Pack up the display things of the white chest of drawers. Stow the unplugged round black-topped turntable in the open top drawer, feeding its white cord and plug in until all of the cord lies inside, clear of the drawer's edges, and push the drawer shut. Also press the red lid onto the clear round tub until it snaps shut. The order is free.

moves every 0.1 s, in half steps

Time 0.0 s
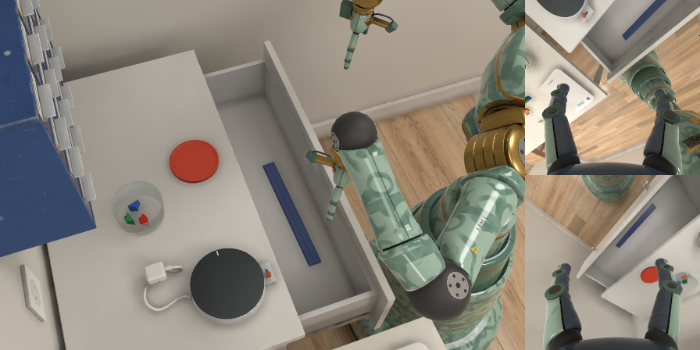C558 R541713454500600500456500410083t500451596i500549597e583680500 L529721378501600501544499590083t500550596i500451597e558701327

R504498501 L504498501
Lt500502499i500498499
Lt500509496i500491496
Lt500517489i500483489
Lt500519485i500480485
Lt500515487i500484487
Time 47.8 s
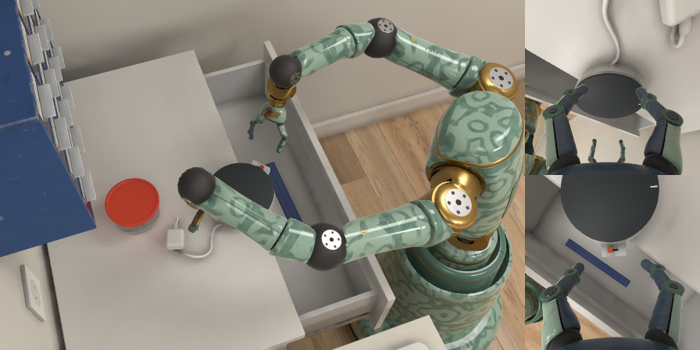C558 R498769439476589461415500552058t500465597i500534597e562741488 L472770396513597522414500552048t500530596i500471597e524745365

hold
hold
R501512496500498500500t500501500i500499500
R497526492
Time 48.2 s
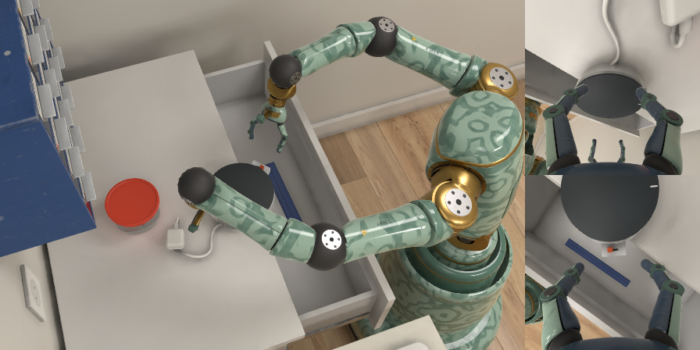C558 R498770438476589461414500552058t500465597i500534597e562741488 L472770396513597522414500552048t500530596i500471597e524745365

R492544487500498500500
R490554484500496500500
R492552485
R496542489
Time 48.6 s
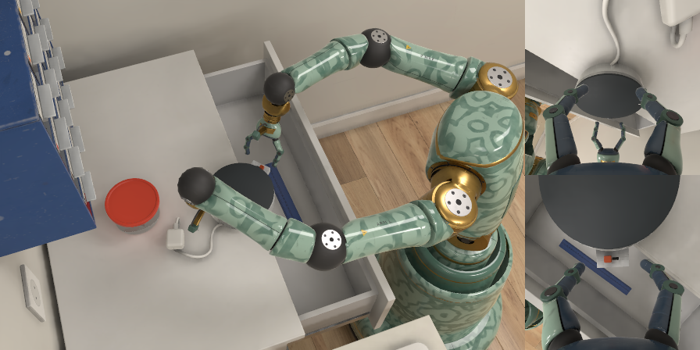C558 R495781435477589460413500550056t500466597i500533597e560747485 L472770396513597522414500552048t500530596i500471597e524745365

R499534494
R500530498
R502522498
R502514498 L504500501
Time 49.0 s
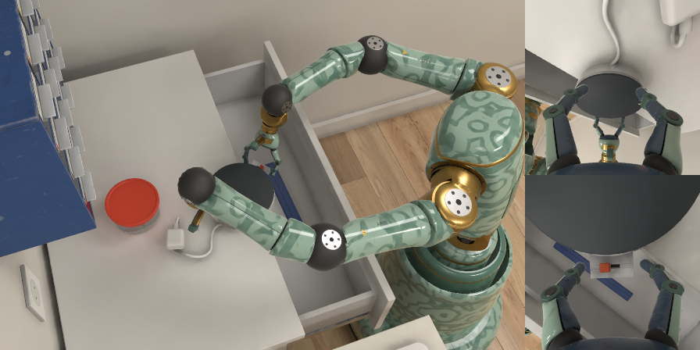C558 R494787434477589460413500550056t500466597i500533597e559751484 L472770396513597522414500552048t500530596i500471597e524745365

R504506501 L504512501
Rt500504500i500495500 L506528501502498500500
L508548503
Ri500495500 L508558503500496500500
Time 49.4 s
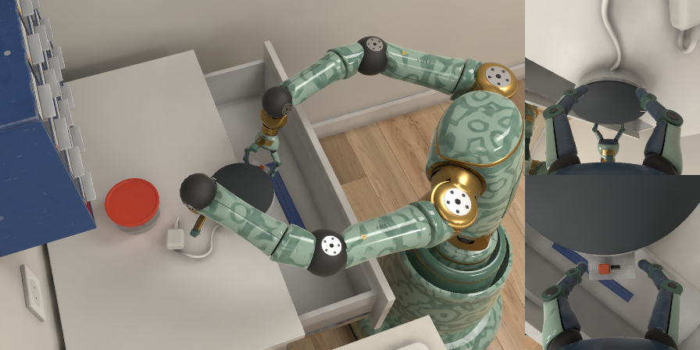C558 R494788434477589460413500550052t500468597i500531597e559751484 L472774396513597523414499551048t500530596i500471597e524748362

Rt500502500i500495500 L507552505
Ri500495500 L509536509
Rt500502500i500495500 L509524509
Rt500497500i500495500 L507514507
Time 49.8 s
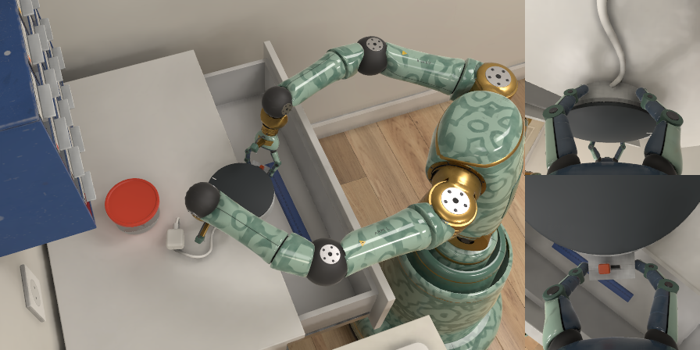C558 R494788434477589460413500550044t500471597i500526597e559751484 L473785397512597522413500550048t500530596i500471597e525752360

Rt500502500i500495500 L506506503
Rt500516497i500476493
Rt500531489i500461478
Rt500537482i500456465
hold
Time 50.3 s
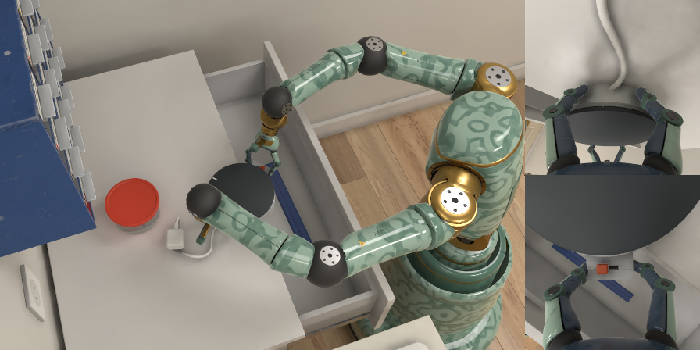C558 R494789434477589460413500550037t500474596i500522596e559751484 L474786398512597522413500550048t500530596i500471597e525752360

Rt500538480i500455462
hold
hold
Re499488494
Re499472490
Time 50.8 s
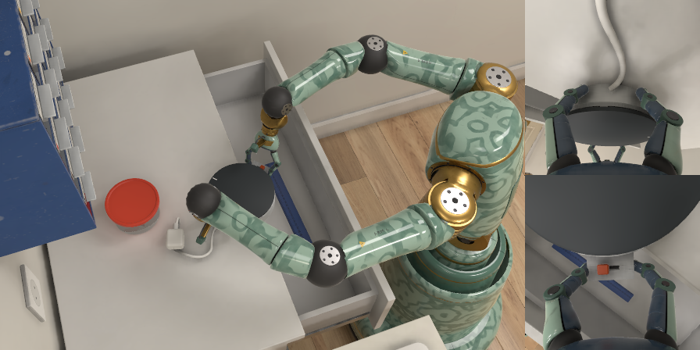C558 R494789434477589460413500550037t500474596i500522596e559750484 L474786398512597522413500550048t500530596i500471597e525752360

Re500464486
Re501464480
Re503466476
R504498501e502454470
